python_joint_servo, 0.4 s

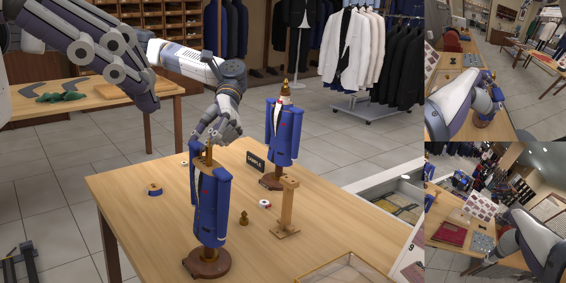R joints 110 99 -77 114 103 -64 -2, 449 -431 1367, 32 11 -94, 89 32 34, 96, tips 15 -12 123, 21 106 124, 4 106 125, -13 107 122, -28 104 102. L joints 75 37 -86 72 146 -66 -29, 530 60 1132, -64 -45 -62, -50 86 -11, 22, tips 15 -22 124, 16 -72 125, 7 -45 62, -11 -42 56, -22 -42 51. Torso joints 855. Camera 551 -670 1458, 1 92 -40, 100 -1 0
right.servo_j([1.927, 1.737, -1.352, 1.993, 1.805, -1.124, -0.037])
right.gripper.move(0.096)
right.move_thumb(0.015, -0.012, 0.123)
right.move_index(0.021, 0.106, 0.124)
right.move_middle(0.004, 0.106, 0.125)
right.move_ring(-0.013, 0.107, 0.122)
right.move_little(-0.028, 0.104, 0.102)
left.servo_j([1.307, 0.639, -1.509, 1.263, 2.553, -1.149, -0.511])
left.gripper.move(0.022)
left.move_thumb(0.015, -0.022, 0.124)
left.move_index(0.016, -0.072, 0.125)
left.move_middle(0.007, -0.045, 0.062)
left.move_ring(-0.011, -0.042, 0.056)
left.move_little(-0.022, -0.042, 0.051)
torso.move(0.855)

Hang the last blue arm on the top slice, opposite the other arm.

left.servo_j([1.272, 0.625, -1.466, 1.246, 2.505, -1.171, -0.498])
left.gripper.move(0.006)
left.move_thumb(0.017, -0.043, 0.119)
left.move_index(0.018, -0.050, 0.119)
left.move_middle(0.007, -0.044, 0.063)
left.move_ring(-0.010, -0.042, 0.056)
left.move_little(-0.021, -0.041, 0.052)
